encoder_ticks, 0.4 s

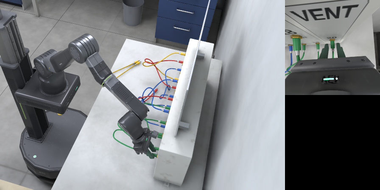R joints 25 53 53 18 46 -35, 731 -325 947, 52 1 -85, 1 -100 0, 26. Torso joints 430. Base. Camera 805 -1040 2190, -13 64 -76, 96 27 6
2333,2652,2656,2258,2573,1645,26,430,0,0,2048

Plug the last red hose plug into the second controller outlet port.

2329,2594,2670,2255,2627,1631,26,430,0,0,2048
